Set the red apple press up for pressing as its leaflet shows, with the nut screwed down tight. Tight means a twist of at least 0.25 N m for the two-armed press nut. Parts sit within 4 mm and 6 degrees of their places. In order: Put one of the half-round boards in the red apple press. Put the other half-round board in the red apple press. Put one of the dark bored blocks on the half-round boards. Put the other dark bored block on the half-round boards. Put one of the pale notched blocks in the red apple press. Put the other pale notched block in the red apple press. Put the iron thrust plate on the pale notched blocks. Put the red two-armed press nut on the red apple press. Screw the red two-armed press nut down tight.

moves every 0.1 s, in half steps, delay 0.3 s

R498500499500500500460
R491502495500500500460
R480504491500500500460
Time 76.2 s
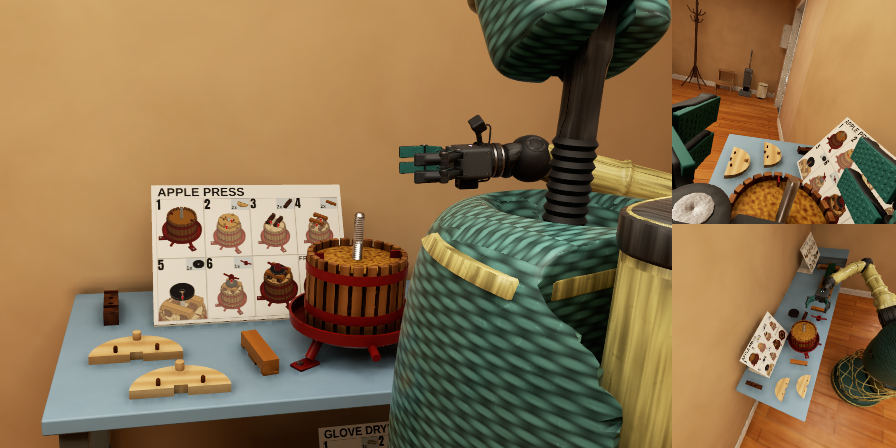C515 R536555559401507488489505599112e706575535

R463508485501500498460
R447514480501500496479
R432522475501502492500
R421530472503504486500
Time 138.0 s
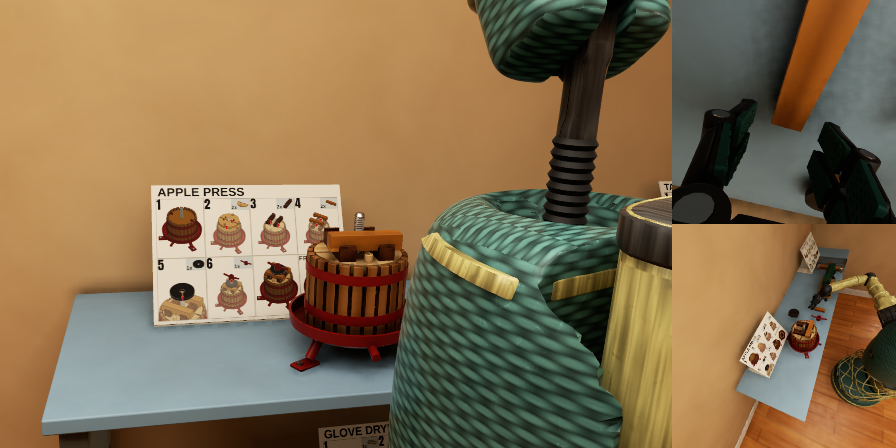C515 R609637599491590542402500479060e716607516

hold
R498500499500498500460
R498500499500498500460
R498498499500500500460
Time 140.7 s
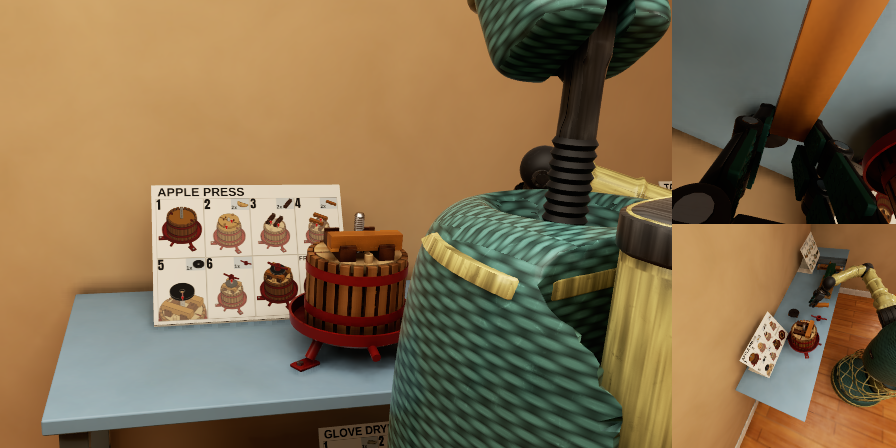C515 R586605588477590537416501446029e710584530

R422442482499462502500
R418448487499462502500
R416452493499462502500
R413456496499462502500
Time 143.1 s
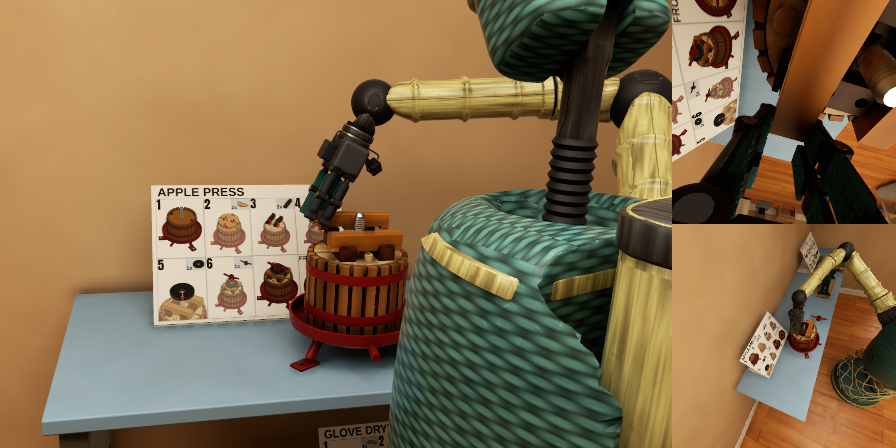C515 R496581572457590488525499403029e640523565

R498508499
R498508499
R500508500
R500506500
R500504500
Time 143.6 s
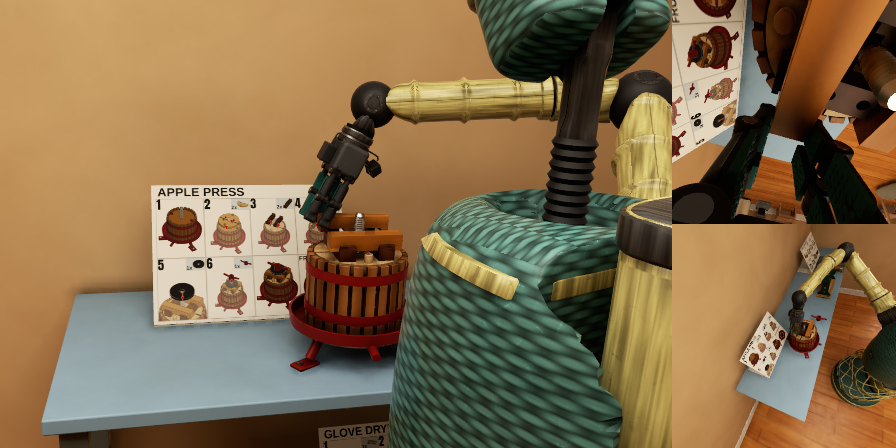C515 R496583572457590488525499403029e639524565

R501504498
hold
hold
hold
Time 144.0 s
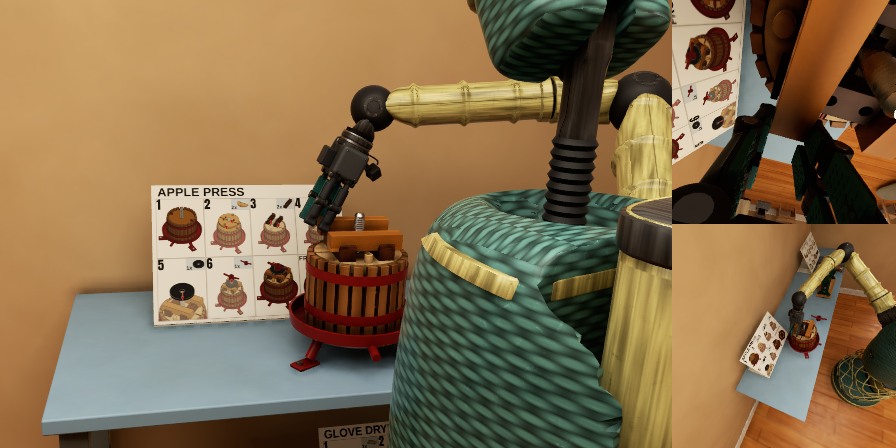C515 R496584572457590488525499403029e639524565

R498502499
R498506499500500500511
hold
hold
hold
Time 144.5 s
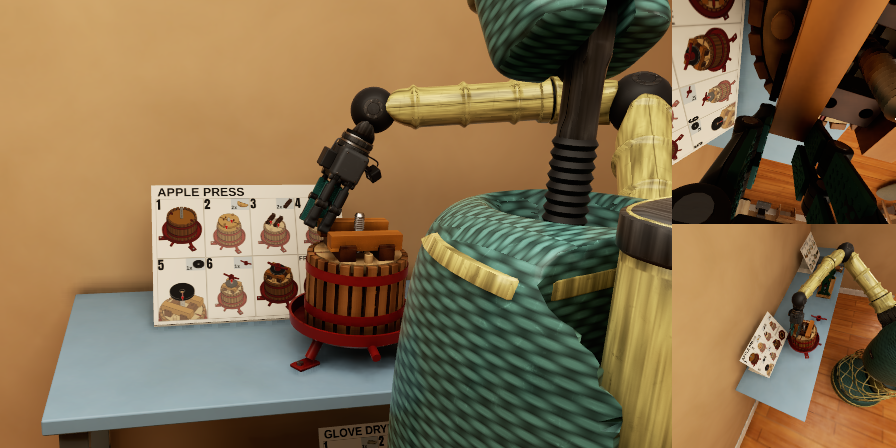C515 R496585572457590488525499403029e639524565

hold
hold
R500486500e502502501
R500468500e503498499
R504450501
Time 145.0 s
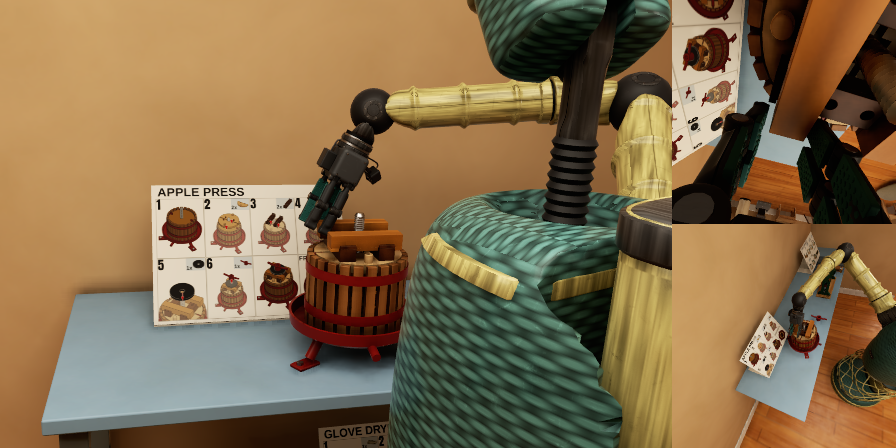C515 R496586572457590488525499403040e639524565

R511440506501496498500
R536446525503488491500
R563464544505478485540e521504494
R579486554506472481540e524514497
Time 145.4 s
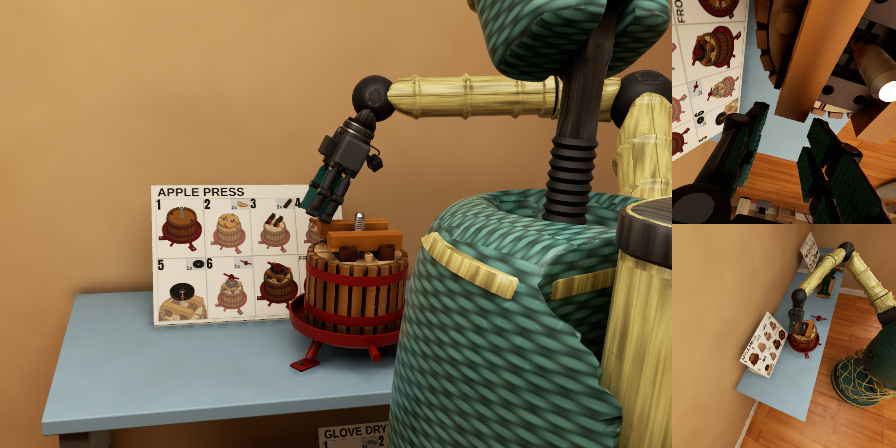C515 R497578573457590488525499403040e640523565

R581504554509470480540e519514500
R574516550509470478540e515510501
R569526546511468478527e510510501
R564534542513468479500e510510501
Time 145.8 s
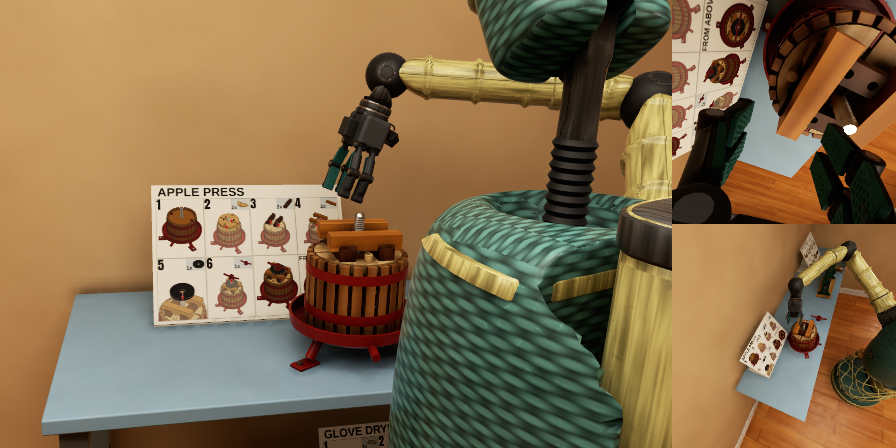C515 R511572582469594486541500409079e644523563

R560538541515470480500e508510503
R557542538515470480500
R552546534516468482500
R548548533516468482500
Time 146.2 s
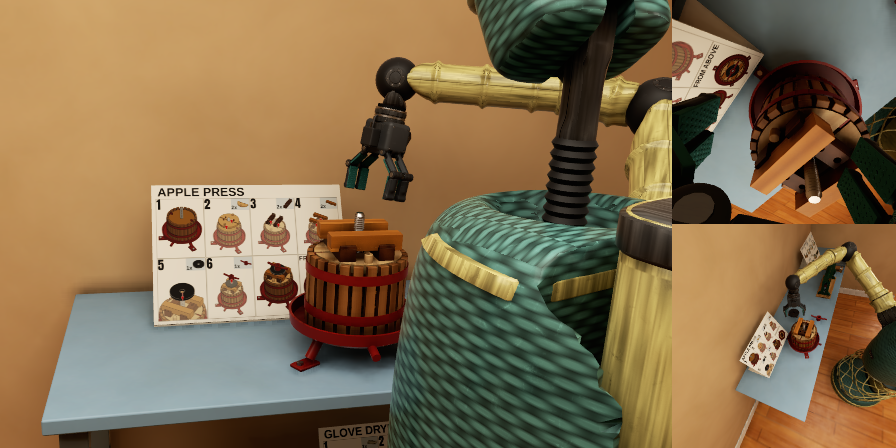C515 R525577592486598490560500420112e648526563

R548548533518470483500
R546550532520470485500e521520501
R544550532519470487500e525524500
R544552532521468488500e528524499
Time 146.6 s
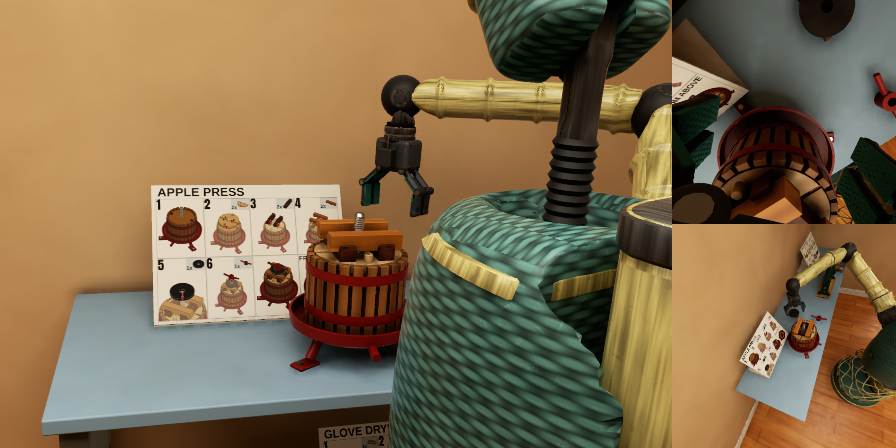C515 R537587599500600499577500436112e650529563

R544552532521468488500e533524496
R547554530522470490500e538528494
R549556531521470492500e543534491
R548556533521470492500e550540489
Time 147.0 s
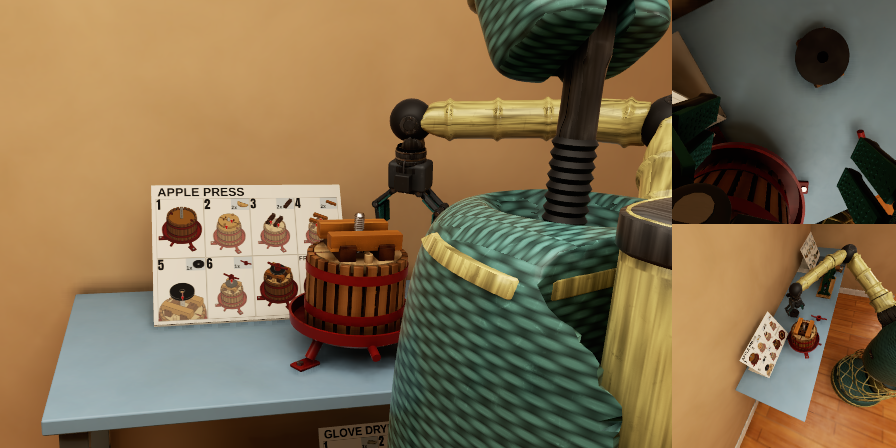C515 R546598606507599515590500456112e656533563

R549560535523470495500
R551566538522470497500
R553570539522470497500
R548572539522472499500
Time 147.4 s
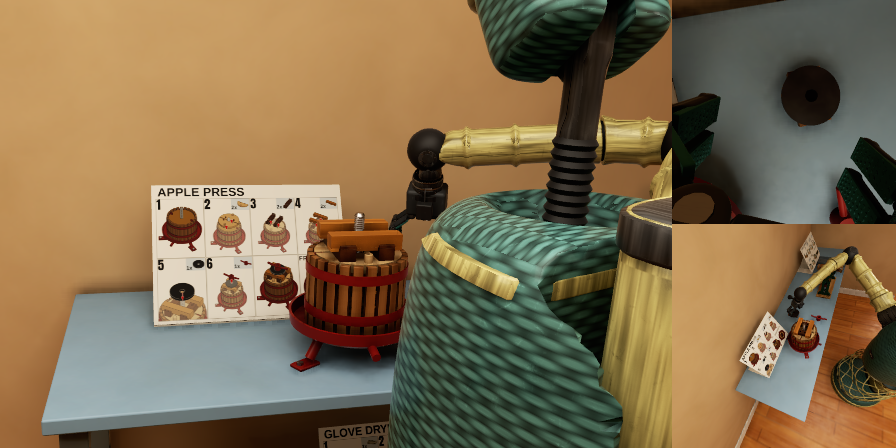C515 R557610614508594532597500477112e665540561

R539570534519476500500
R525558525e530544491
R514544515504496501500e513530498
R504524508e504510499
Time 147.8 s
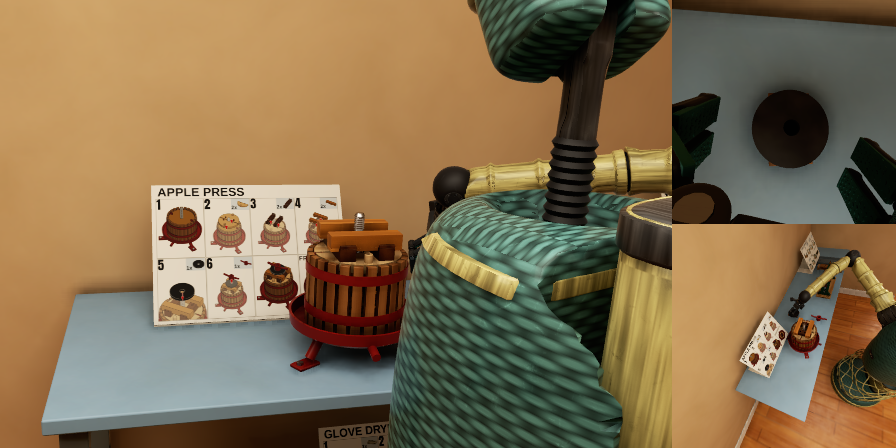C515 R567625622501588547600500498112e677551558

hold
hold
R499498497
R500502500
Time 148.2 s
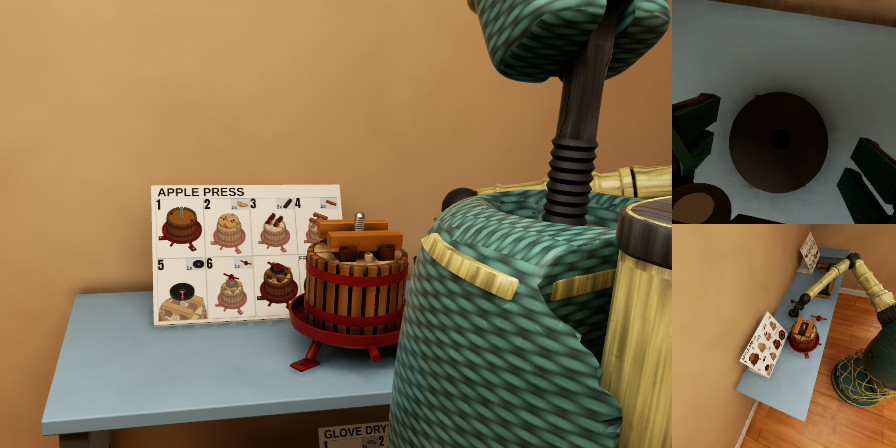C515 R570633626499587550600500502112e681557556

R499510504
R499520510
R499530516
R500536519
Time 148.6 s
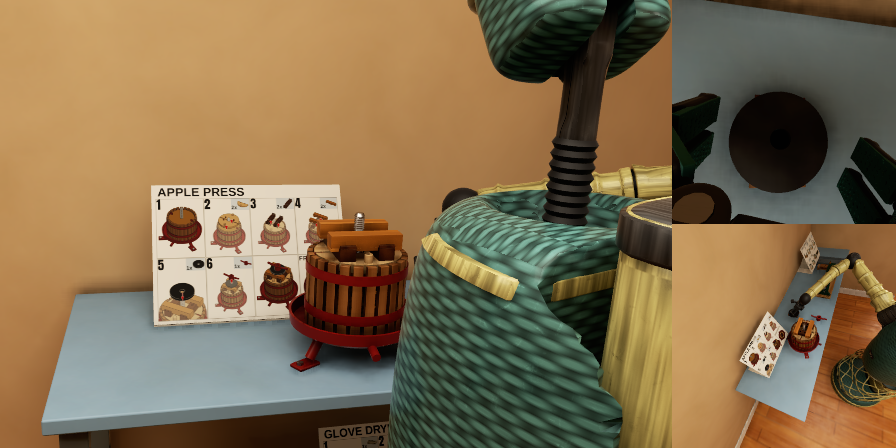C515 R570633626499587550600500502112e681557556

R499532515
R501522511
hold
hold
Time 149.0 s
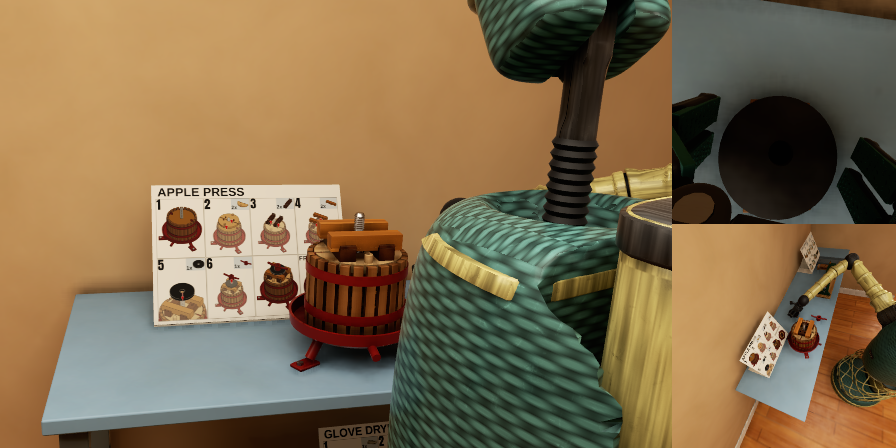C515 R570640629499587549600500502112e678557558

hold
R499500497501500498460
R498500499501500498460
R498500499500500500460
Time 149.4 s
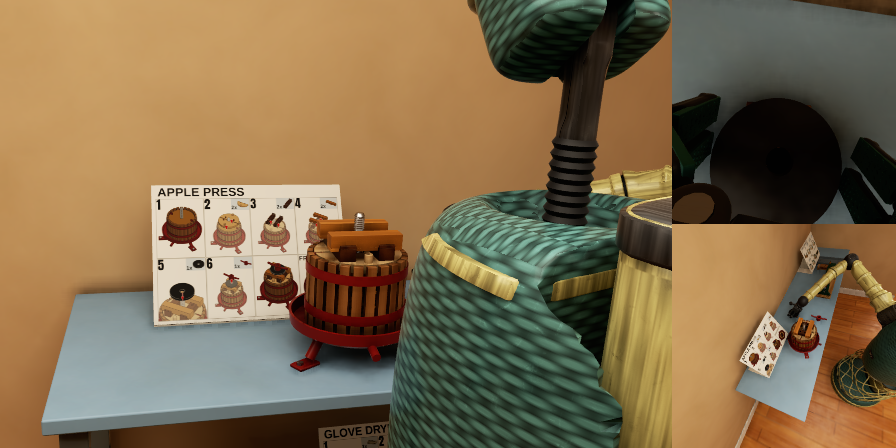C515 R570642630499587550600500502112e678558559

R500498500500500500490
R500498500500500500490
R498498499502500501490
hold
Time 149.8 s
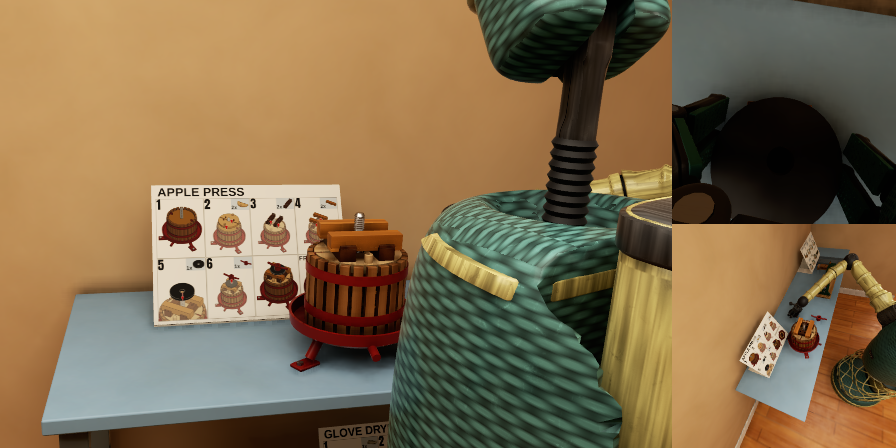C515 R570642630499587550600500502102e677558559

hold
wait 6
R499482497
R496466494e508498494
R489444488e506492494
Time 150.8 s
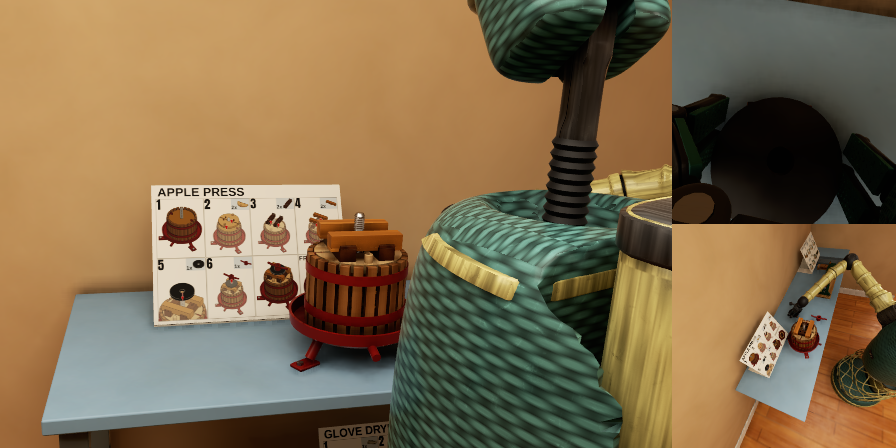C515 R570642630500586550600500502102e677557559

R482426479500498500500e502484494
R472412470
R464406463498496499500
R459404457500494500500
